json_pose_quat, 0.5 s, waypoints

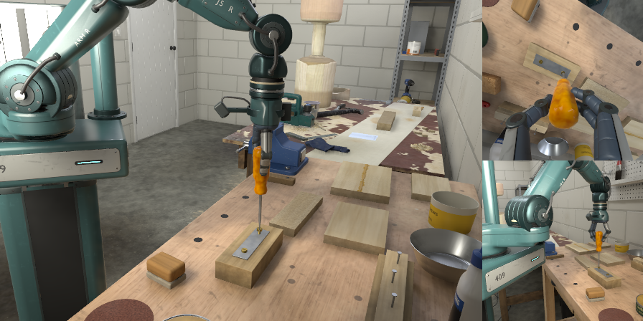R 294 413 182, 0 0 -100, -96 29 0, 19, tips 0 -17 121, 10 18 122, -10 15 122. Camera 890 146 417, -88 33 -33, 34 94 3
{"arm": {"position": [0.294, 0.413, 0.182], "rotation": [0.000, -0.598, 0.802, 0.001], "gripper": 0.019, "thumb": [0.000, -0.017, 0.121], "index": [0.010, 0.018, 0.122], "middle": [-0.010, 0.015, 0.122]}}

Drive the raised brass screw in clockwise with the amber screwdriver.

{"arm": {"position": [0.292, 0.413, 0.178], "rotation": [0.001, -0.544, 0.839, 0.001], "gripper": 0.005, "thumb": [0.000, 0.006, 0.111], "index": [0.010, -0.005, 0.112], "middle": [-0.010, -0.002, 0.115]}}
